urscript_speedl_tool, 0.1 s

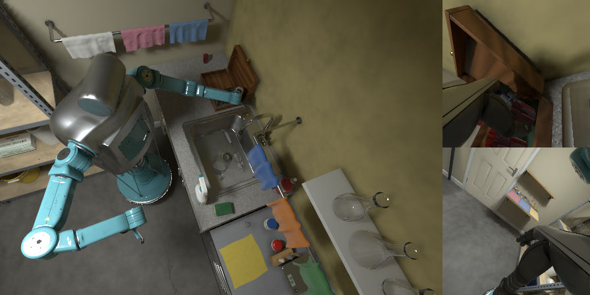R -288 1086 48, 0 100 0, -98 0 -21, 96, tips 15 -12 123, 21 106 124, 4 106 125. L 289 1217 926, -5 97 25, -39 21 -90, 45, tips 16 -15 125, 21 -76 126, 4 -75 125. Base. Camera 1278, 14 91 40, 99 -15 0

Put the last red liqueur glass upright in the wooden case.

speedl(in_tool([0.000, 0.000, 0.000, 0.00, 0.00, 0.00]), a=5) # right
rq_move(0) # right
set_thumb([0.000, 0.000, 0.000]) # right
set_index([0.000, 0.000, 0.000]) # right
set_middle([0.000, 0.000, 0.000]) # right
speedl(in_tool([0.000, 0.000, 0.000, 0.00, 0.00, 0.00]), a=5) # left
rq_move(108) # left
set_thumb([0.000, 0.000, 0.000]) # left
set_index([0.000, 0.000, 0.000]) # left
set_middle([0.000, 0.000, 0.000]) # left
set_base([0.000, 0.000, 0.00])
